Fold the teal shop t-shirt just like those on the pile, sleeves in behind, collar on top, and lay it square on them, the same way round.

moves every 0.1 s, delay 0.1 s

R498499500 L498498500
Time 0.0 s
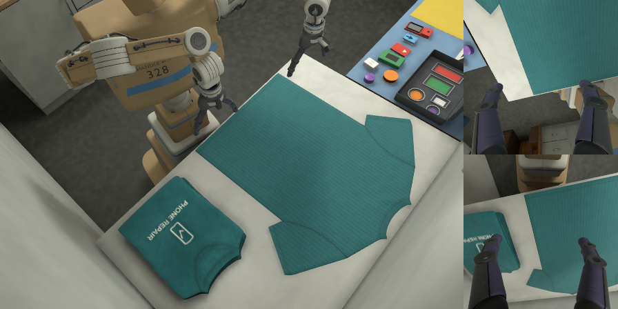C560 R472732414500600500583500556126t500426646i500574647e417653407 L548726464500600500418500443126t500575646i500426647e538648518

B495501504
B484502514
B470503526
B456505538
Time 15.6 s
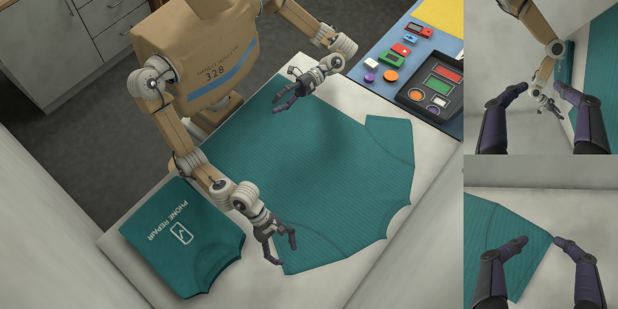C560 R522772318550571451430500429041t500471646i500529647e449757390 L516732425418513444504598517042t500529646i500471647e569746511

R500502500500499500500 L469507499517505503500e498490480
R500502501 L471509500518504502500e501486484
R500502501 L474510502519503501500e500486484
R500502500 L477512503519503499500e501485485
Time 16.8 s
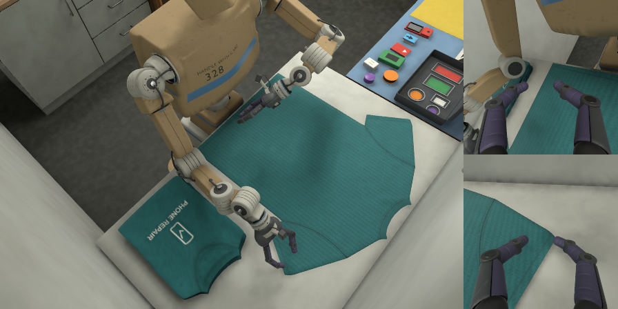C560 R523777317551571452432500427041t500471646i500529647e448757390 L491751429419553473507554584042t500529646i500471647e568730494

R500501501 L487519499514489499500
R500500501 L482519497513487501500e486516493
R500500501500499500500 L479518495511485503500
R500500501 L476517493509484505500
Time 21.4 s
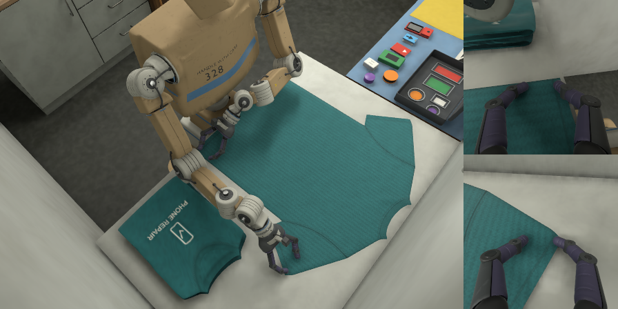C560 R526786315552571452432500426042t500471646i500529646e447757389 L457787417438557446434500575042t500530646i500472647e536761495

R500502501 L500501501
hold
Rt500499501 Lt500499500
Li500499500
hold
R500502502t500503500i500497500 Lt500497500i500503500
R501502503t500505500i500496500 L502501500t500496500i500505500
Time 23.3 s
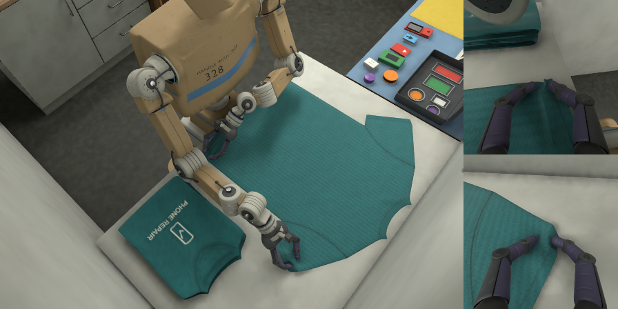C560 R529786318553571452433500426023t500487646i500527646e449758390 L460787415438557446434499575015t500519646i500487647e538760494

R500501503t500506500 L502502499i500505500
Rt500506500 Li500505500
Rt500506499 Li500505500
Rt500507499 Li500506500
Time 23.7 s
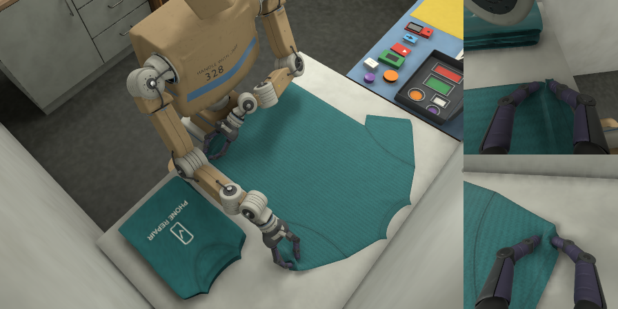C560 R530786319553571452433500426018t500493647i500527646e449758390 L460787414438557446434499575014t500522646i500491647e538760494

Rt500504498i500496499 Li500506499
Rt500513493i500480494 Li500507499
Rt500521487i500466486 Lt500496499i500507497
Rt500523485i500464482 Lt500485495i500520489
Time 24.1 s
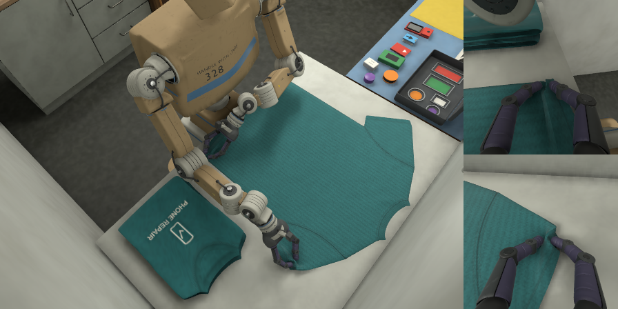C560 R530787319552571452433500426001t500501643i500518644e449758390 L460787414438557446433500575009t500522646i500496647e538760494

Rt500521486i500468483 Lt500475490i500531478
Ri500468483 Lt500474488i500532475
hold
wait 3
R500496501499499500500 L501499502
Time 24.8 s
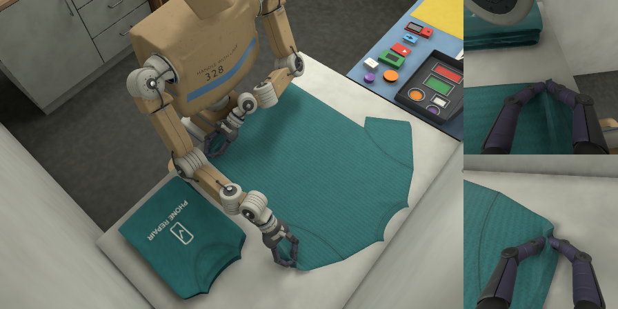C560 R529787319552571452433500426000t500502643i500518644e449758390 L460787414438557446434499575000t500517645i500501644e538760494

R501491502499498500500 L501497502
R502485504498497500500 L501494502499500500500
R503480506497497500500 L501490503
R504476508497496501500 L502488504
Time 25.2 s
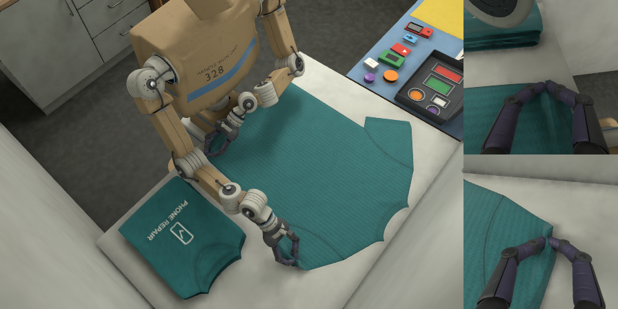C560 R530782320554570452435498424000t500502643i500518644e449758390 L461785415438557445433500575000t500517645i500501644e538760494

R505473509496495501500 L503487505e508494498
R506473510496494500500 L504487506499501501500
R507474512496494500500 L504487506
R508474513496495501500e508493498 L504487506
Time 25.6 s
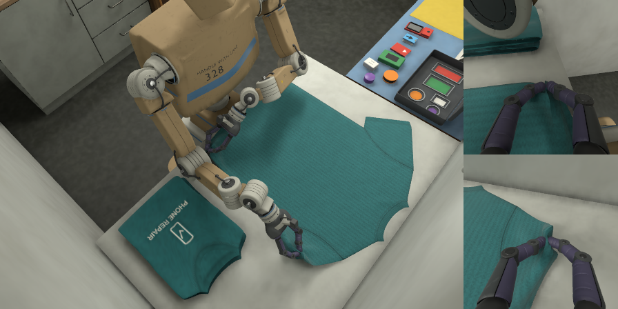C560 R533771324557567453442493419000t500502643i500518644e452756391 L463779416438556445434500575000t500517645i500501644e541758494

R509474513496495501500e508492497 L504487506
R510475514496494501500 L504488507499501501500
R511476516496494500500 L505489508
R511477516495494500500 L506489508
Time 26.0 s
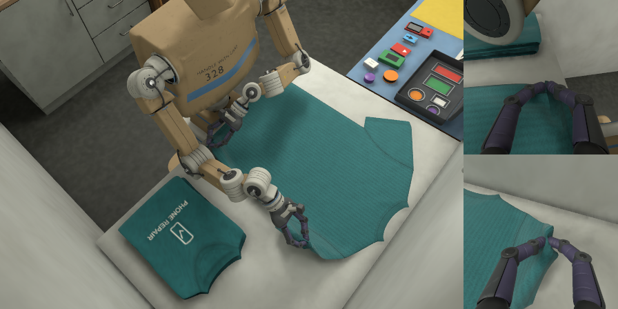C560 R538760329560565453449487415000t500502643i500517644e456754391 L465775419437555445435500576000t500517645i500501644e544757494

R511478516495494501500 L505489507499500501500
R512478517496494501500 L505489508
R512481517496494500500 L506491508
R507487511 L504494506500501500500
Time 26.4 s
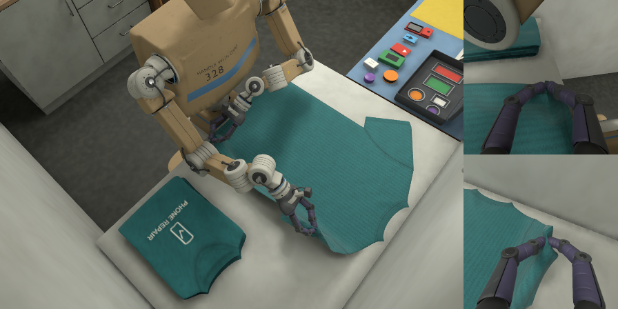C560 R543752336563563454457480412000t500502643i500517644e460751392 L467771422436554445434500576000t500517645i500501644e547756495

R502494505
hold
hold
hold
hold
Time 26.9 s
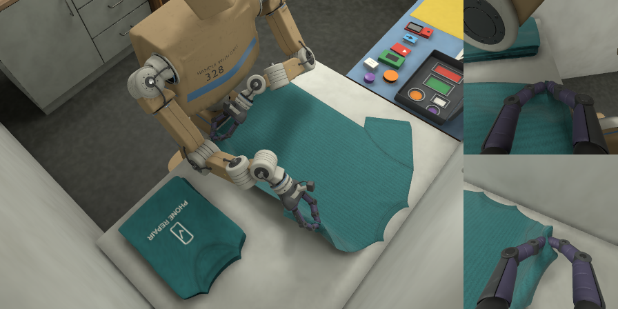C560 R544751337564562455457480412000t500502643i500517644e461751393 L468770422436554445435500576000t500517645i500501644e547755495

hold
hold
hold
Rt500521486
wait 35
R506492509497497500500 L503496505499500501500
R512485517496495501500 L506493508
R515483521495495501500 L508492510
R515486521495495500500 L508493510499501500500
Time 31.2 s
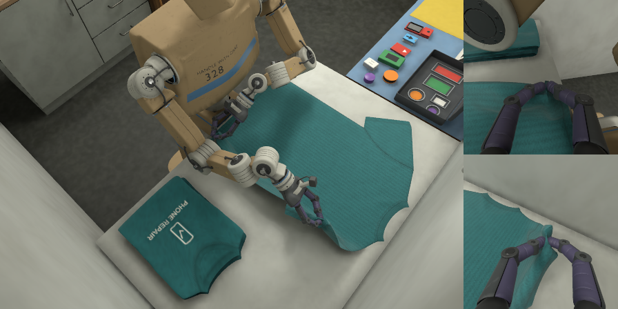C560 R548747341565561455461476411000t500502643i500517644e463749393 L469769424435553445435500576000t500517645i500501644e550755497

R516488521495494500500 L507494510499501501500
R516489522495494500500 L507495510
R516492523495494500500 L508496510
R517494523496495500500 L508497510499501501500
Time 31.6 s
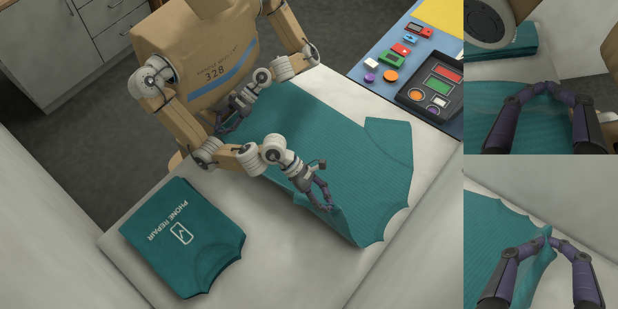C560 R555743350569558456469469410000t500502643i500517644e465748394 L473767428434552445436500577000t500517645i500501644e553755500

R517498523496495500500e502493496 L507498511
R517501523495494500500 L507499511
R516503522495494500500 L508500510
R515505521495495500500 L507502510499501501500
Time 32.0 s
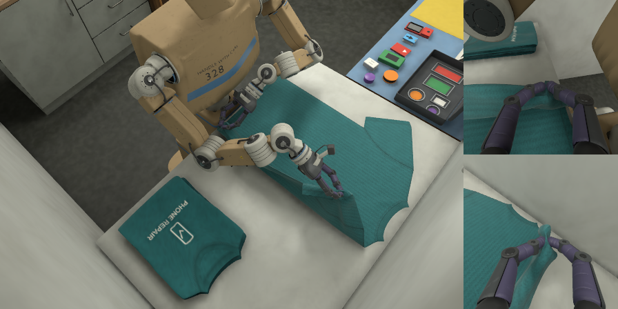C560 R564743359572555458476462410000t500502643i500517644e466745393 L477766432433550445436500577000t500517645i500501644e556756505

R516508521495495500500 L507503510
R515510521496494500500 L507503510
R515511521496494501500 L507504510500500501500
R514513520496494501500 L506505509499501501500
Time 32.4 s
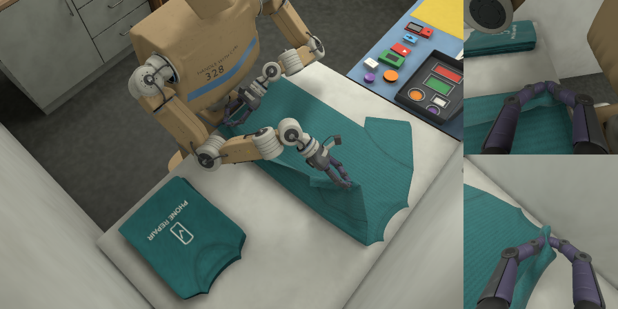C560 R571747368574553460483456412000t500502643i500517644e467744393 L480768436432549445437500578000t500517645i500501644e558757512

R513515519496494501500 L506507508
R512517517496495502500 L506507508
R512518516496495502500 L506507508499500501500
R511518516496494501500 L505508507
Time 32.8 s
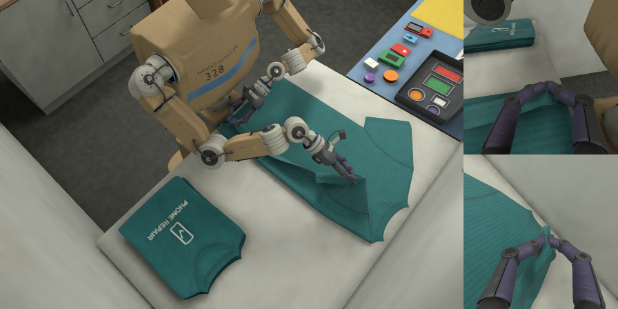C560 R578755375576553462491450414000t500502643i500517644e469743394 L483771439432548445438500578000t500517645i500501644e559759519

R510519515496494501500 L504509507500501501500
R508521513496495502500e505496503 L504509506
R507523511496495502500 L503510505499500501500
R506523510496494502500 L503510504
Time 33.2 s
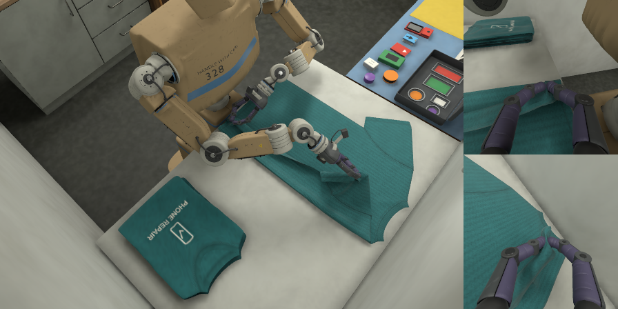C560 R583764381577553465500445416000t500502643i500517644e471743396 L486776442430547445438500579000t500517645i500501644e559761525

R505520508496495501500 L502508503
R503517506497496501500 L501507503500501500500
R501513505498497501500 L500505502
R500509503499498500500 L500503501499500500500
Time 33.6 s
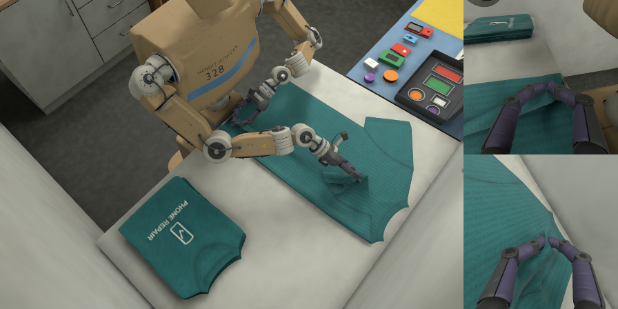C560 R585773384578553467507441420000t500502643i500517644e472743398 L487780443430546446439500579000t500517645i500501644e558762528

R499504501499499500500
L499500500500500500500
hold
hold
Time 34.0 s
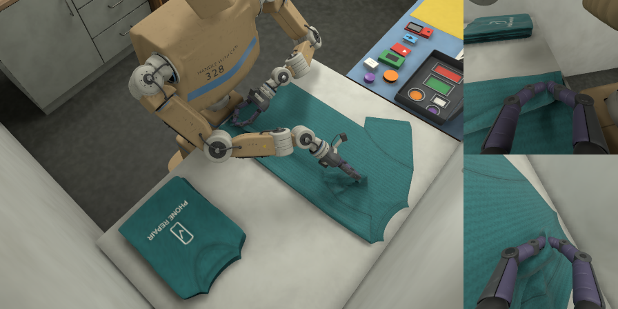C560 R586776385578553468508440420000t500502643i500517644e472744398 L487780443430545445439500579000t500517645i500501644e558763529

hold
hold
R498498500 L498499500
R498498499
L498499500
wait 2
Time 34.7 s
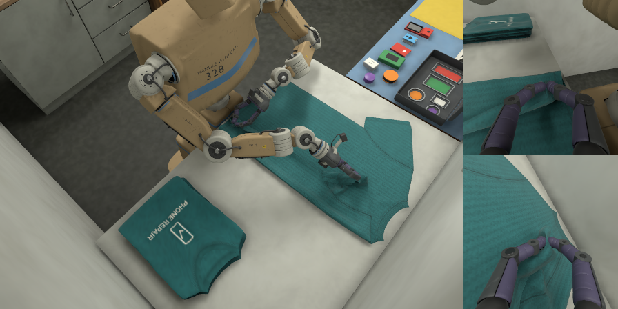C560 R586775384578553468508440420000t500502643i500517644e472744398 L487780443430545445439500579000t500517645i500501644e558763529

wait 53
R500500502497498500500 L498500499
R502502504494496501500 L496501498499500501500
R504504505493496501500 L495502498
R505505506492495501500 L495503498499500501500
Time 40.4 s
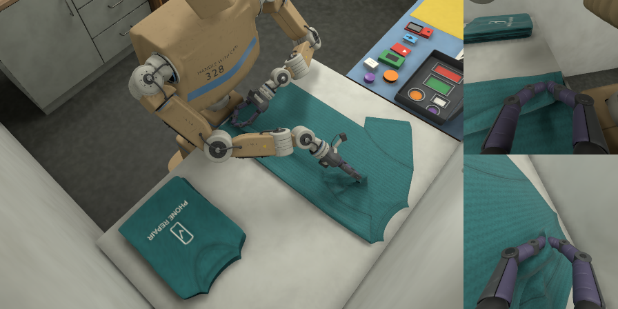C560 R587777385579552468511436424000t500502643i500517644e473743399 L486781443429544445439500579000t500517645i500501644e557764529

R505503506492495501500 L495503498499500501500
R504502506493496501500 L496502499499500501500
R502502504495497501500 L496501499
R501501503496497501500 L497501499
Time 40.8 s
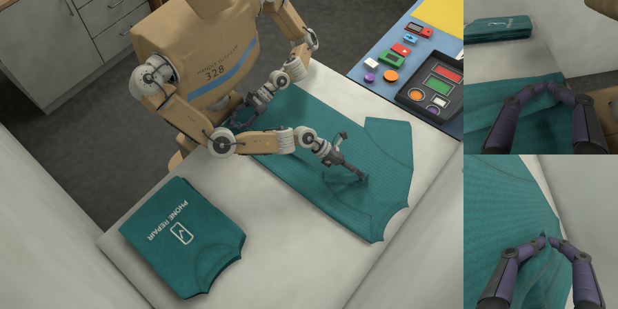C560 R589779388580550467517428432000t500502643i500517644e475742401 L485783442428542445439500579000t500517645i500501644e555765529

hold
R499499500
hold
hold
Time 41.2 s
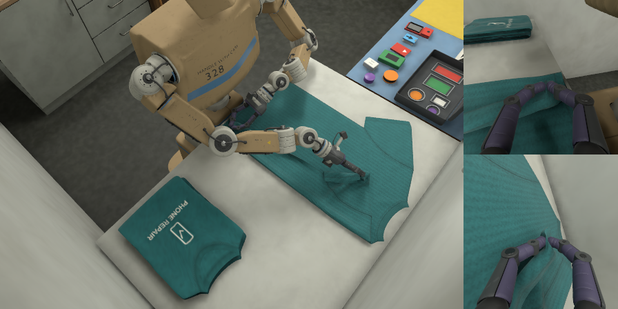C560 R590779388580550468519427435000t500502643i500517644e475741401 L484783442428542444439500579000t500517645i500501644e555765529

hold
Rt500518488i500470485 Lt500477489i500529479
Rt500501497i500484494 Lt500489495i500509492
Rt500479502i500503501 Lt500505500i500482501
Rt500474503i500512503 Lt500512501i500470502
Rt500470502i500516503 Lt500515502i500468502
Rt500483501i500512502 Lt500510502i500480502
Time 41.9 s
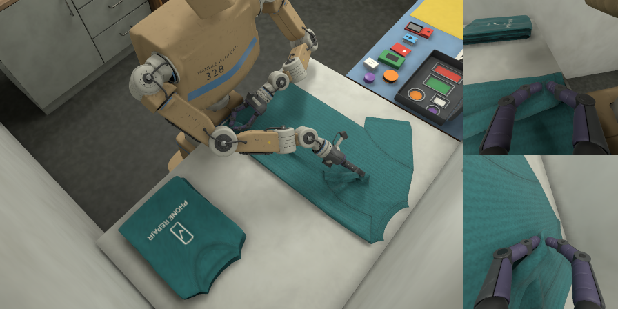C560 R590779388580550468519427435024t500481646i500522646e475741401 L484783442428542445439500579024t500524645i500483646e555765529

Rt500494500i500505500 Lt500503501i500493501
Ri500501500
Lt500499500i500501500
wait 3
R498498501
R498497502 L499498501
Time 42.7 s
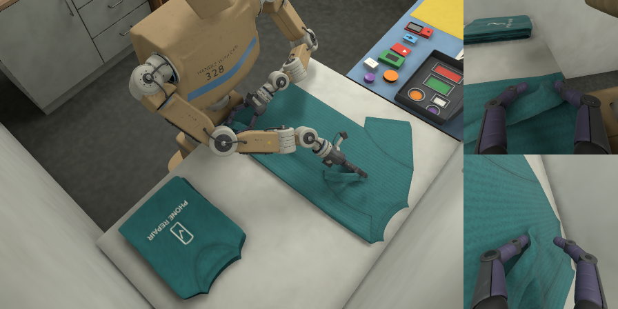C560 R590779388580550468519427435042t500470646i500529646e475741401 L484783442428542445439500579042t500530646i500471647e555765529

R499496502501501500500 L500496501
R499494503 L501494501
R499492506502501499500 L502492502
R500489508504502499500 L503490503
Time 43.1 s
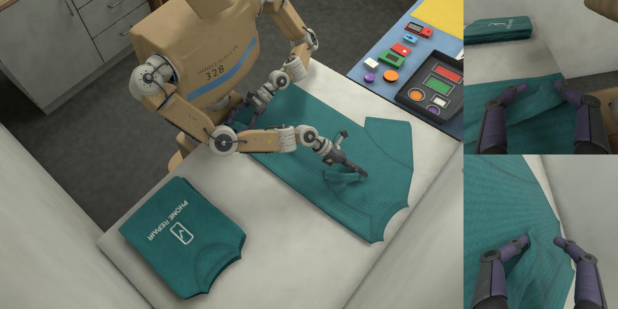C560 R590778389580551467519428434042t500470646i500529646e475741401 L485781442428542444439500579042t500530646i500471647e556764529

R500486510505502499500 L505487504
R501483512506502499500 L506483504
R501483514506502499500 L506482505
R501482514506503499500e506494504 L506482505
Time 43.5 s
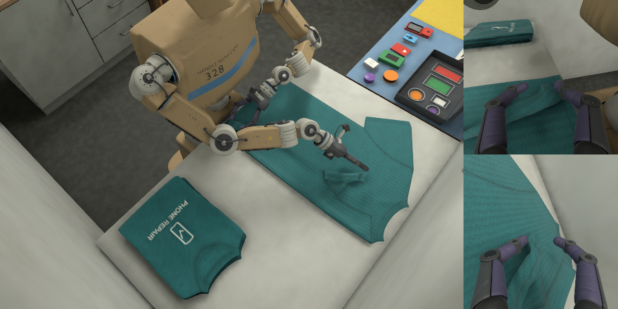C560 R591772394580552469515433427042t500470646i500529646e477740403 L487776444429542444439500579042t500530646i500471647e560761529

R500483513506503499500 L506483504
R500484512506503499500 L506484504
R500488510504502499500 L504487503
R499493505
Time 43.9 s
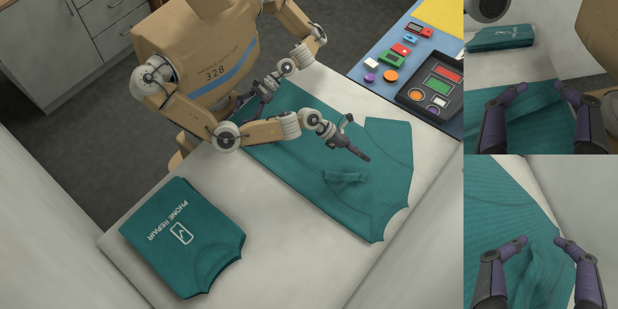C560 R592766399579553470511439421042t500470646i500529646e479739405 L491769445429542444439500579042t500530646i500471647e564758528

R498497500501500500500
hold
hold
R496498500 L496500497501500498500
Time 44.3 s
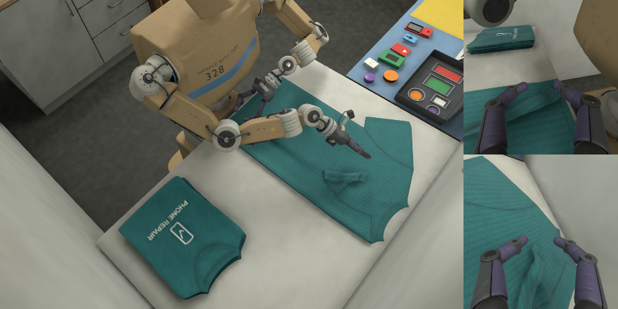C560 R592765400579553471511440420042t500470646i500529646e479739405 L491768445429542444439500579042t500530646i500471647e564758528

R493498499500499499500 L494502494503500496500
R489498497501498499500 L491503490506500493500
R486497497502498499500 L489505487508500491500
R485497497502498500500 L488505486508500490500
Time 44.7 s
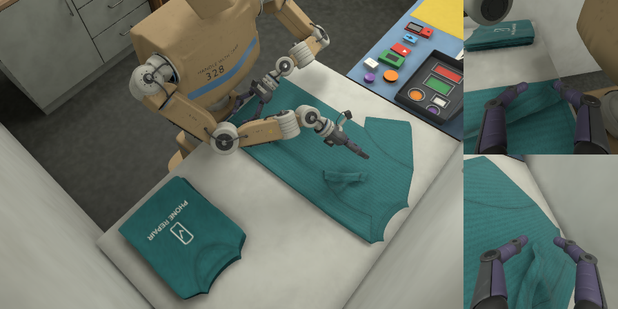C560 R589765399580553473512441420042t500470646i500529646e475742402 L488770442432551447439500579042t500530646i500471647e564755516

R485497498502498500500 L488505486508500489500
R485497498502498499500 L488505486509500489500e496474454
R485496497502498499500 L488506487509500490500e486482458
R482496497502497500500 L490508489507500491500e477497468
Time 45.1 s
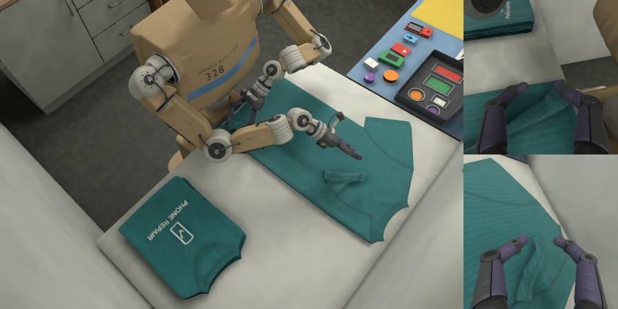C560 R583764399582553477514443419042t500470646i500529646e470747398 L484773436441567455439500579042t500530646i500471647e559747498

R478496497502496500500 L492511492505499493500e477504478
R477496496502496499500 L495513496503499496500e489503492
R477496496503496499500 L498514499e501501502
R476496496503496499500 L501513503e506501508
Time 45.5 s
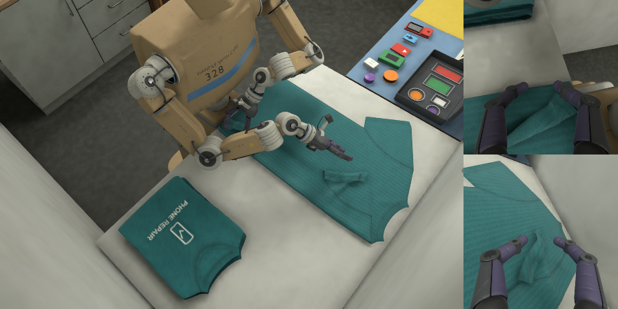C560 R574763397583553483517446418042t500470646i500529646e462753396 L481779433447574459439499579042t500530646i500471647e554748493

R476497496503496500500 L503510507e508501510
R476496496503496500500 L505506511e512498512
R476496496503496500500 L507503514e515495513
R476496497503496499500 L508502516e514497514
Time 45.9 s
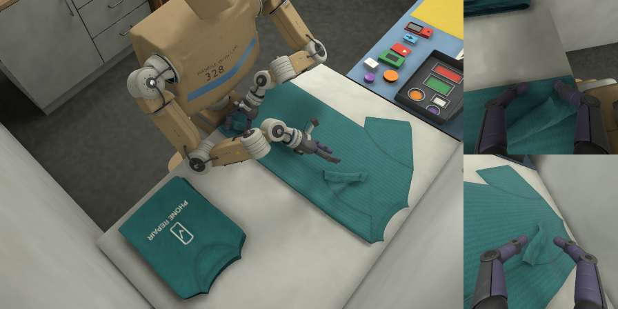C560 R563762396585552490521449417042t500470646i500529646e455758396 L483783436447574459438500579042t500530646i500471647e559748498

R476496496503496499500e488504493 L509501518
R476496496503496500500e488501490 L509501519
R476496497504496500500 L509500520e513496518
R475496496504496500500 L510500521e517492519
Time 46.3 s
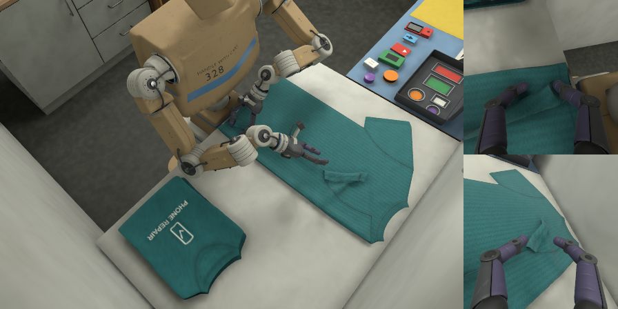C560 R552760394586551497525452416042t500470646i500529646e449760393 L487784444447574459438500579042t500530646i500471647e565747505

R476496496503496500500e484496484 L510500521e515494520
R476497497503495500500e479493479 L511500522
R477496497503495500500e477492478 L511500522
R477496496503496499500e476491479 L511499522
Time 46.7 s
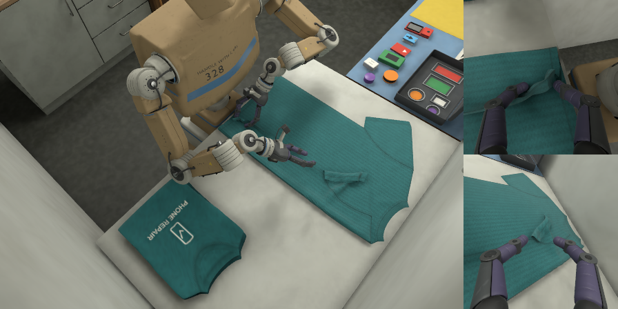C560 R542759393586550504530455416042t500470646i500529646e439758385 L492785453447574458438500579042t500530646i500471647e570746515

R477496496503496499500e473490480 L511497522
R477496497504496500500e473490482 L512493518
R477496497503496500500e475493488 L513489514
R479496496503496499500 L512486510e515477510
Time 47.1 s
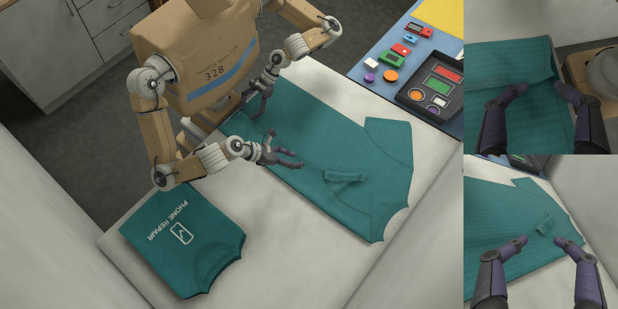C560 R532758391586549511534459415042t500470646i500529646e427754379 L498783461447574458438500579042t500530646i500471647e575743524

R482496497502496499500 L508488505500501500500e523453502
R489498498 L505493502e518457499
R496498500501499500500 L503497500500500500500e507480500
hold
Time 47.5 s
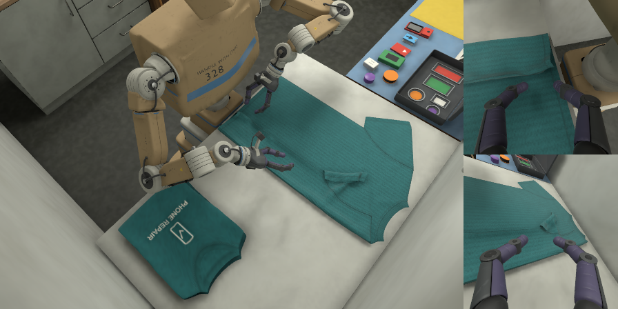C560 R526757390586548515537461416042t500470646i500529646e422754377 L502779463447574459439500579042t500530646i500471647e582729524

hold
L499499501
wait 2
R500499501 L499499502
hold
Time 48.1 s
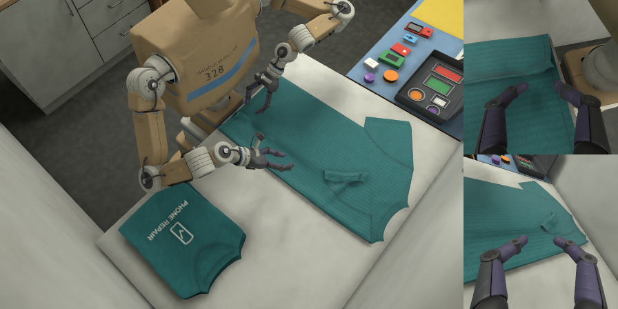C560 R526757390586548516537461416042t500470646i500529646e422754377 L501779463447574459439500579042t500530646i500471647e582729524

hold
hold
L506497497497499500500t500508500i500492500
L512494492493498501500
L518491488488497502500
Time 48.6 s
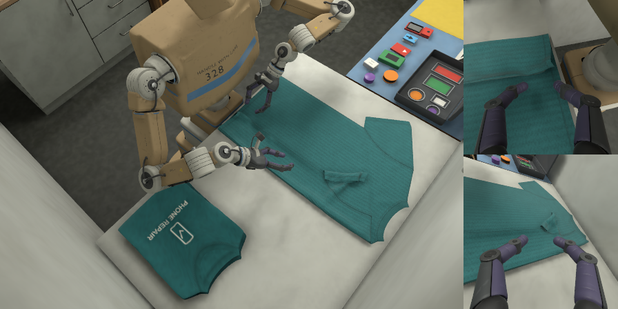C560 R526758390586548516537461416042t500470646i500529646e422754378 L503779462447573456438502578049t500533646i500468647e582729528

L525488484485496502500
L532488480486493502500
L536489476488490501500
L539491474492488500500
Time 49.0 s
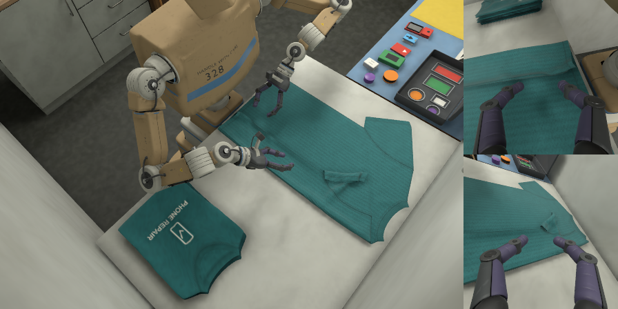C560 R526757390586548516537461416042t500470646i500529646e422754378 L515774453449561439431514571057t500537646i500463647e582731542

L539492473495487500500
L540493472496486500500
L538494474497486499500e501497493
L538494473498486499500e502496490
